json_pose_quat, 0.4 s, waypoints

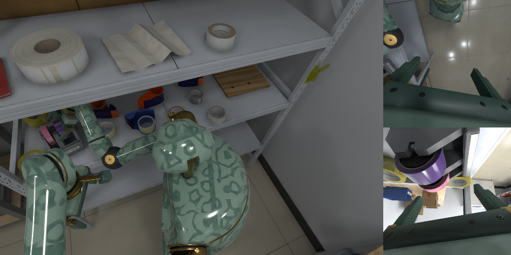R 627 -302 157, 64 26 -72, -55 81 -20, 110. L 340 77 343, 0 0 -100, 0 100 0, 110. Base. Camera 92 254 952, -7 -58 -82, -100 4 6
{"right": {"position": [0.627, -0.302, 0.157], "rotation": [0.373, -0.308, 0.875, 0.018], "gripper": 0.110}, "left": {"position": [0.340, 0.077, 0.343], "rotation": [0.001, 0.001, -1.000, 0.001], "gripper": 0.110}, "base": [0.000, 0.000, 0.000]}

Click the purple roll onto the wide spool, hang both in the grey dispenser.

{"done": true}
